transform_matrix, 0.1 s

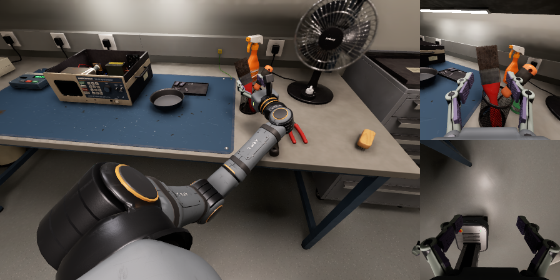R 640 -216 765, 0 0 -100, 0 -100 0, 106. L 635 490 1008, 38 92 7, 91 -39 18, 70. Camera 106 66 1342, 45 56 -69, 78 -62 0
right matrix: 1.000 0.000 -0.002 0.640 0.000 -1.000 -0.001 -0.216 -0.002 0.001 -1.000 0.765; gripper: 0.106
left matrix: -0.191 0.905 0.379 0.635 0.003 -0.386 0.923 0.490 0.982 0.177 0.071 1.008; gripper: 0.070

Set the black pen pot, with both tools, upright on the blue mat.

right matrix: 1.000 0.000 -0.001 0.641 0.000 -1.000 0.000 -0.216 -0.001 0.000 -1.000 0.765
left matrix: -0.079 0.925 0.371 0.629 0.101 -0.363 0.926 0.440 0.992 0.110 -0.064 0.986; gripper: 0.106
